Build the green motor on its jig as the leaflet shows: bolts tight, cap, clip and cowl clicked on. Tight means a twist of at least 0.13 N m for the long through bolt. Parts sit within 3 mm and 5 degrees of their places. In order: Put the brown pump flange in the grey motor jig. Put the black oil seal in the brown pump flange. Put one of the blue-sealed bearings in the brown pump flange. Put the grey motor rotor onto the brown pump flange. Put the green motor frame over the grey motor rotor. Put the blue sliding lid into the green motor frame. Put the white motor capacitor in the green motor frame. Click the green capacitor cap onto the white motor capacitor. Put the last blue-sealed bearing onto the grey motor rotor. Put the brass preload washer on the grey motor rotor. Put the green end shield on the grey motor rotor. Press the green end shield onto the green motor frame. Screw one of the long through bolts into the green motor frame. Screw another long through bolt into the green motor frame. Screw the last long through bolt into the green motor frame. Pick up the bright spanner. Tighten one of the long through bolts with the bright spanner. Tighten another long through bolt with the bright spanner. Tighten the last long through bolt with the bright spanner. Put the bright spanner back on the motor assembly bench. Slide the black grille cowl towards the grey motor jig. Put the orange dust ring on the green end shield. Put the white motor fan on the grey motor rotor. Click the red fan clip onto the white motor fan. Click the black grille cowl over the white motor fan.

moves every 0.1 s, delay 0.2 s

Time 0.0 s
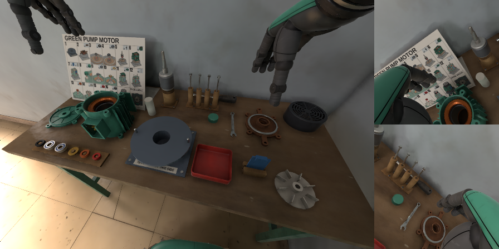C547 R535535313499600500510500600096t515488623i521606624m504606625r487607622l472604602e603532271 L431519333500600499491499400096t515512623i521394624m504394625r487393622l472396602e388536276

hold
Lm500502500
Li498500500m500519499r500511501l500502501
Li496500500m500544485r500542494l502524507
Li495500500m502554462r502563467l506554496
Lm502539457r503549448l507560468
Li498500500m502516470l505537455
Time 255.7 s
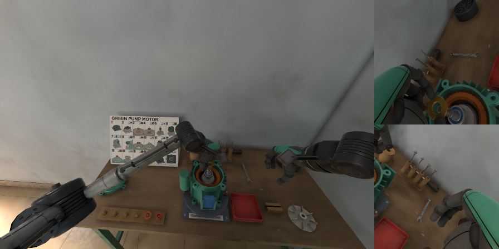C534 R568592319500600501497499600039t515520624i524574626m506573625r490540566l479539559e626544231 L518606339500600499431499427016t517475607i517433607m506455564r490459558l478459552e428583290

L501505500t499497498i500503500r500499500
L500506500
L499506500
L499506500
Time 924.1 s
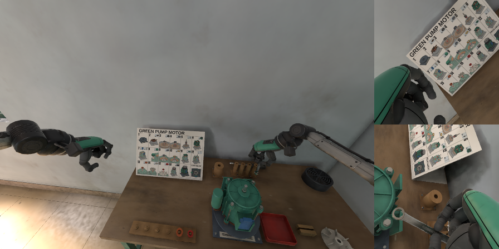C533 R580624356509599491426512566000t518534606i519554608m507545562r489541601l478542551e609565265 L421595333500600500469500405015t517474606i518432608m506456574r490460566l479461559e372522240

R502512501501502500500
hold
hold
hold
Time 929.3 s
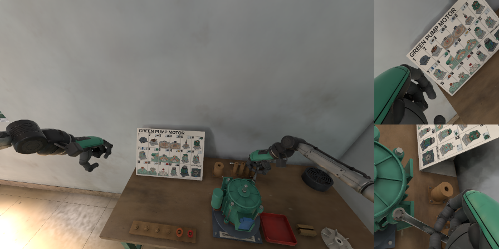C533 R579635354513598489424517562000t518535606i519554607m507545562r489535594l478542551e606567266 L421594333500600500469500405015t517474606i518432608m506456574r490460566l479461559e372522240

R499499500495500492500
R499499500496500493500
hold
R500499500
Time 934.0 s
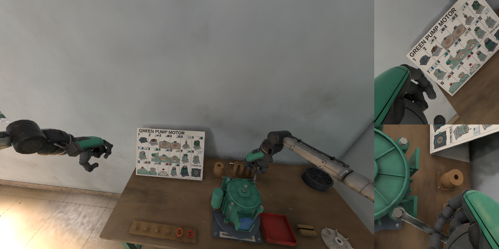C533 R580636353532592479432538562000t518535606i519554607m507545562r489535594l478542551e603566271 L421595333500600500469500405015t517474606i518432608m506456574r490460566l479461559e372522240

R507500494500516500500
R507499494500516500500
R507500493500515500500
R506500494500514500500
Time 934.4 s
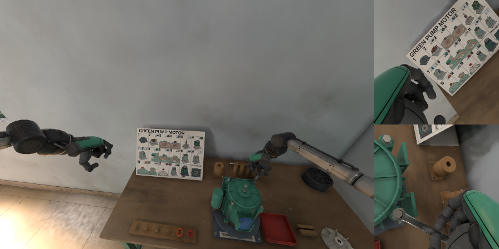C533 R582635351527592473445538574000t518535606i519554607m507545562r489535594l478542551e605565269 L421595333500600500469500405015t517474606i518432608m506456574r490460566l479461559e372522240

R504500496500509500500
R502500498500504500500
hold
hold
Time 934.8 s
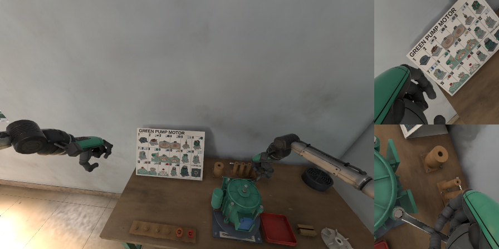C533 R584635349523592469457538582000t518535606i519554607m507545562r489535594l478542551e607565267 L421594333500600500469500405015t517474606i518432608m506456574r490460566l479461559e372522240

hold
R501500498500505500500
R503500495500511500500
R504500493500514500500
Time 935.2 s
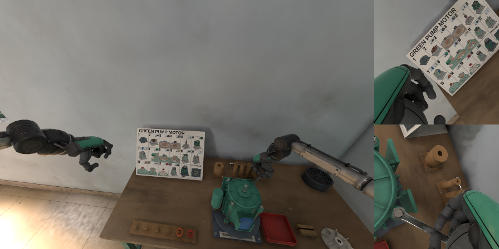C533 R584635349522592469459538583000t518535606i519554607m507545562r489535594l478542551e608565266 L421595333500600500469500405015t517474606i518432608m506456574r490460566l479461559e372522240

R504500492500514500500
R503500493500514500500
R503500493500514500500
R503500493500514500500
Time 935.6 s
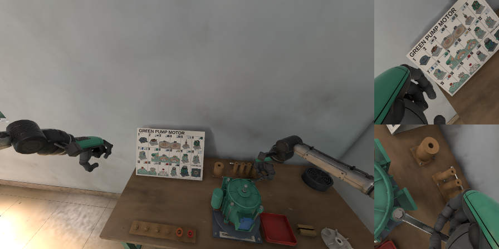C533 R585636346515592465476538590000t518535606i519554607m507545562r489535594l478542551e610565263 L421594333500600500469500405015t517474606i518432608m506456574r490460566l479461559e372522240

R503500492500514500500
R502500492500514500500
R502500492499513500500
R501500495499509500500
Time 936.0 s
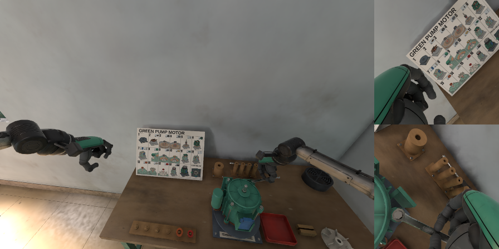C533 R586635343508593463494537593000t518535606i519554607m507545562r489535594l478542551e612564260 L421595333500600500469500405015t517474606i518432608m506456574r490460566l479461559e372522240

hold
hold
hold
hold
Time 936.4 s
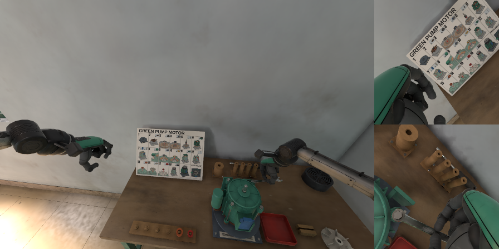C533 R586635342505592462502538592000t517535606i519554607m507545562r489535594l478542551e612564260 L421595333500600500469500405015t517474606i518432608m506456574r490460566l479461559e372522240

hold
hold
R499501499
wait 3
R500499497500503500500
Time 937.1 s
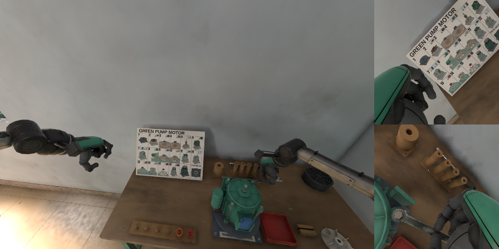C533 R586636342505592462501538592000t517535606i519554607m507545562r489535594l478542551e612565260 L421594333500600500469500405015t517474606i518432608m506456574r490460566l479461559e372522240

R500499494500507500500
R500500492500511499500
R500500492500513499500
R500500492500514500500
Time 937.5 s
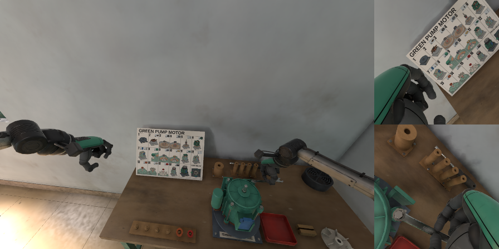C533 R586635341503592462505538592000t517535606i519554607m507545562r489535594l478542551e612564259 L421595333500600500469500405015t517474606i518432608m506456574r490460566l479461559e372522240

R499500492500513500500
R499500494500508500500
hold
hold
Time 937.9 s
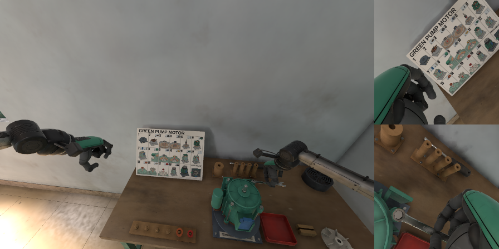C533 R586635338496592462523538589000t517535606i519554607m507545562r489535594l478542551e614564257 L421595333500600500469500405015t517474606i518432608m506456574r490460566l479461559e372522240

hold
hold
R500500501500496500500
R500500504500491500500
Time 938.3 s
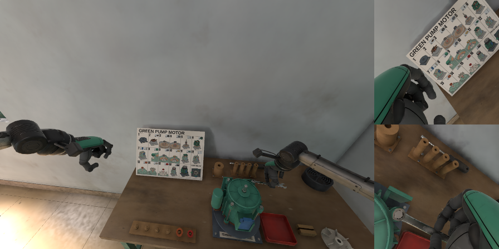C533 R586635338496592462524538589000t517535606i519554607m507545562r489535594l478542551e614564257 L421595333500600500469500405015t517474606i518432608m506456574r490460566l479461559e372522240

R500500506500488500500
R500499506501489500500
R500499504501493500500
hold
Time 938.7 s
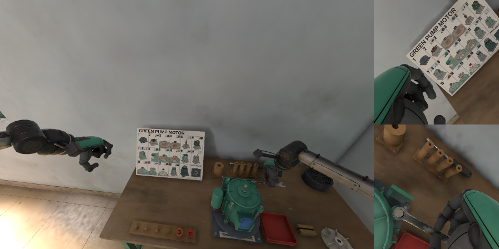C533 R586636339500592461513538591000t518535606i519554607m507545562r489535594l478542551e613565258 L421594333500600500469500405015t517474606i518432608m506456574r490460566l479461559e372522240

hold
hold
Rr500502503
hold
Rr500502503
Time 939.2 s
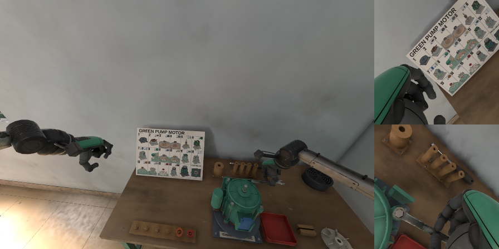C533 R586635340502592462510538592000t518535606i519554607m507545562r489535594l478542551e613565258 L421594333500600500469500405015t517474606i518432608m506456574r490460566l479461559e372522240

Rr500503503
hold
Rr500503503
Rr500503503
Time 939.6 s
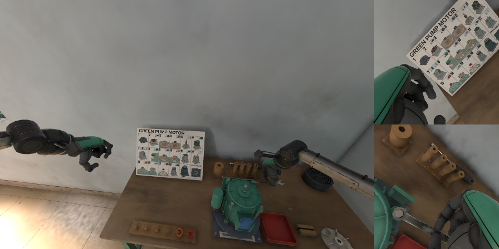C533 R586636340502592462510538592000t518535606i519554607m507545562r489539598l478542551e613565258 L421594333500600500469500405015t517474606i518432608m506456574r490460566l479461559e372522240

hold
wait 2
R500500500500500501500
R500500500500500503500
R500500500500500504500
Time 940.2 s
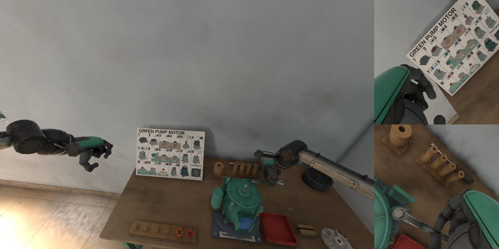C533 R586636340502592462510538592000t518535606i519554607m507545562r489541601l478542551e613565258 L421594333500600500469500405015t517474606i518432608m506456574r490460566l479461559e372522240

R500499500500500504500
R500499500500500504500
R500499500500500504500
hold
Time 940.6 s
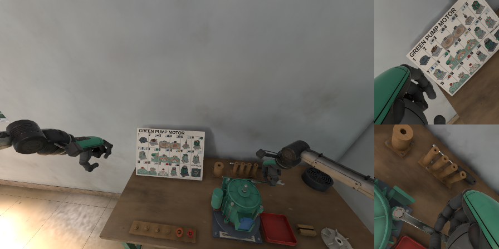C533 R586636340497592462508538592000t518535606i519554607m507545562r489541601l478542551e613565257 L421594333500600500469500405015t517474606i518432608m506456574r490460566l479461559e372522240

hold
R500499500500500501500
R500499500500500502500
R500499500500500502500
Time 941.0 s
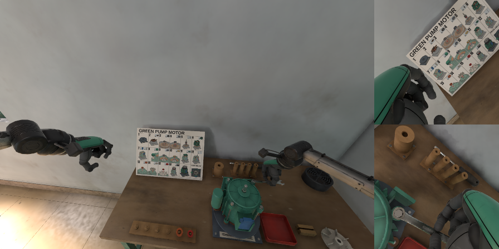C533 R586636340494592462507539592000t518535606i519554607m507545562r489541601l478542551e613565257 L421594333500600500469500405015t517474606i518432608m506456574r490460566l479461559e372522240

R500499500500500502500
R500499500500500502500
R500499499500500502500
hold
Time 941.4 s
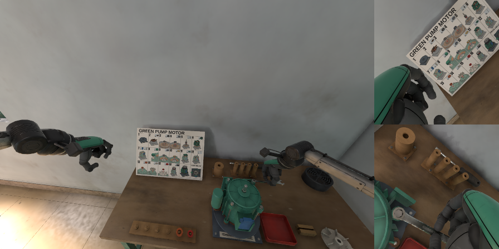C533 R586635340492592462505539592000t518535606i519554608m507545562r489541601l478542551e614565257 L421594333500600500469500405015t517474606i518432608m506456574r490460566l479461559e372522240

hold
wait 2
R499499500500500501500e501496501
R499498500
R500496500
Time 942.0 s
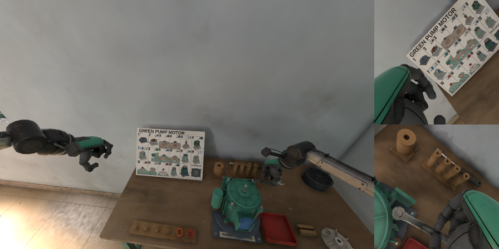C533 R586635340490592462505539592000t518535606i519554607m507545562r489541601l478542551e614565256 L421594333500600500469500405015t517474606i518432608m506456574r490460566l479461559e372522240

R500495500
R500495500
R500496500
hold
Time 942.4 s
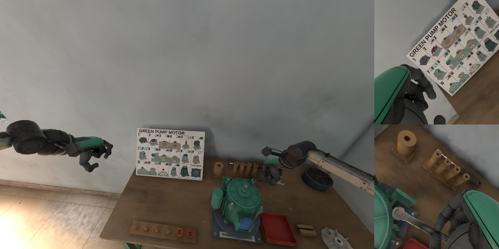C533 R585634340490592462505539592000t518535606i519554607m507545562r489541601l478542551e614563256 L421595333500600500469500405015t517474606i518432608m506456574r490460566l479461559e372522240

hold
hold
R500487500
R500475500
R500470500
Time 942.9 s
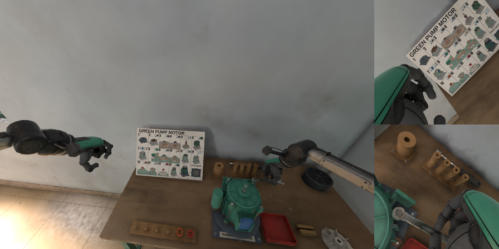C533 R585633340490592462505539592000t518535606i519554607m507545562r489541601l478542551e615563256 L421595333500600500469500405015t517474606i518432608m506456574r490460566l479461559e372522240

R500475499
R500485499
hold
hold
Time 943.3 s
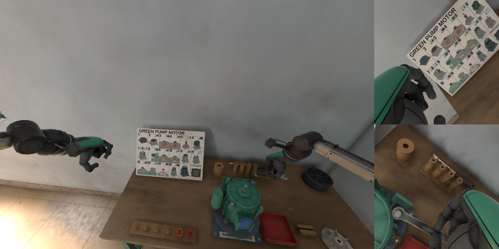C533 R585623340490592462505539592000t518535606i519554607m507545562r489541601l478542551e616560256 L421595333500600500469500405015t517474606i518432608m506456574r490460566l479461559e372522240

hold
B501497500
B504487500
B507472500
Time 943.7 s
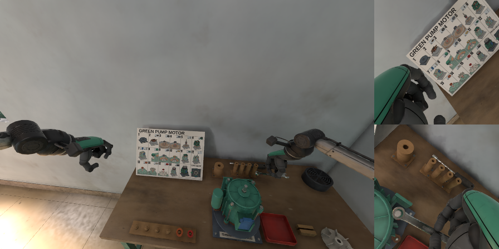C533 R586622340490592462505539592000t518535606i519554607m507545562r489541601l478542551e617560256 L421595333500600500469500405015t517474606i518432608m506456574r490460566l479461559e373522240

B511458500
B514447500
B516441500
B516439500
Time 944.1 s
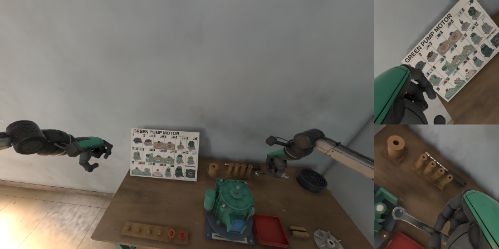C533 R586622340490592462505539592000t518535606i519554607m507545562r489541601l478542551e618560256 L421595333500600500469500405015t517474606i518432608m506456574r490460566l479461559e374522241

B515443499
B513451500
B510463500
B507476500
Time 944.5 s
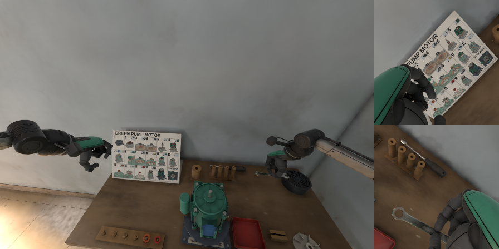C533 R585623340489592462505539592000t518535606i519554607m507545562r489541601l478542551e612560255 L420594333499600500469500405015t517474606i518432608m506456574r490460566l479461559e368522240

hold
hold
hold
hold
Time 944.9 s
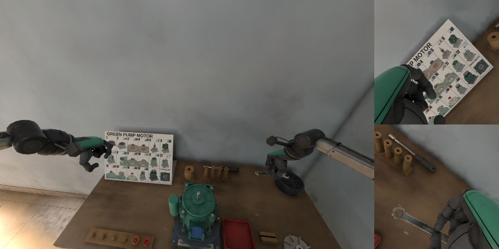C533 R585623340489592462505539592000t518535606i519554607m507545562r489541601l478542551e615560255 L420594333499600500469500405015t517474606i518432608m506456574r490460566l479461559e371522240

hold
hold
hold
hold
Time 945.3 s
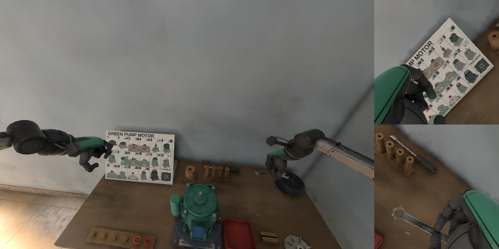C533 R586622340490592462505539592000t518535606i519554607m507545562r489541601l478542551e617560256 L421595333500600500469500405015t517474606i518432608m506456574r490460566l479461559e373522240

hold
hold
R500502500 L500502500
R501507500e498513499 L501507500e500506500
